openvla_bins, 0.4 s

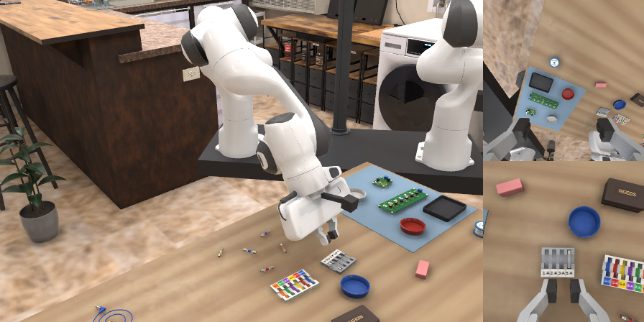R 193 165 1013, 39 92 5, -72 34 -61, 15. L 539 -61 968, 4 89 45, -47 41 -78, 80. Camera 678, -4 -89 -45

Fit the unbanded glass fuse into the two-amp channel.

138 163 124 128 130 129 48 128 128 128 128 128 128 255
